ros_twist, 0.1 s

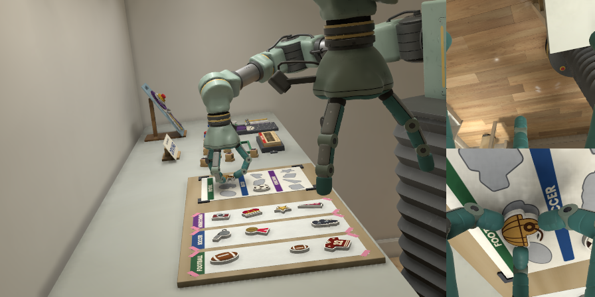R 472 -470 851, 0 0 -100, -36 93 0, 39, tips 0 -27 132, 24 14 132, -24 14 132. L 531 273 1057, 0 0 -100, 0 -100 0, 142, tips 0 82 147, 71 -41 147, -71 -41 147. Base. Camera 893 867 1251, -29 -93 -22, -94 32 -11

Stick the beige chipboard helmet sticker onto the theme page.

right_twist: {linear: {x: -0.010, y: 0.001, z: -0.028}, angular: {x: 0.00, y: 0.00, z: 0.00}}
right_gripper: {position: 0.024}
right_thumb: {thumb_x: 0.000, thumb_y: 0.000, thumb_z: 0.000}
right_index: {index_x: 0.000, index_y: 0.000, index_z: 0.000}
right_middle: {middle_x: 0.000, middle_y: 0.000, middle_z: 0.000}
left_twist: {linear: {x: 0.000, y: 0.000, z: 0.000}, angular: {x: 0.00, y: 0.00, z: 0.00}}
left_gripper: {position: 0.142}
left_thumb: {thumb_x: 0.000, thumb_y: 0.000, thumb_z: 0.000}
left_index: {index_x: 0.000, index_y: 0.000, index_z: 0.000}
left_middle: {middle_x: 0.000, middle_y: 0.000, middle_z: 0.000}
cmd_vel: {linear: {x: 0.000, y: 0.000}, angular: {z: 0.00}}
